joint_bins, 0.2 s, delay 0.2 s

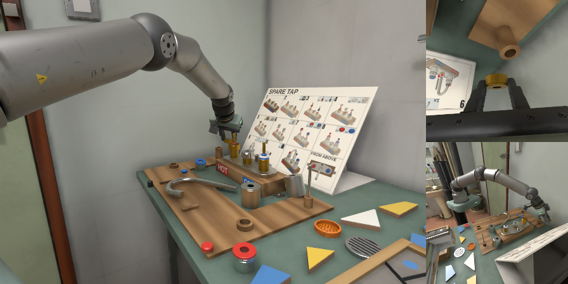R joints -2 67 12 48 3 30 -8, 870 133 80, 57 24 -79, -21 97 14, 36. Torso joints 461. Base. Camera 76 -345 285, 80 56 -23, 56 -82 -4

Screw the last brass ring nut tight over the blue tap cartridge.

162 121 162 144 128 142 75 60 128 128 128 128
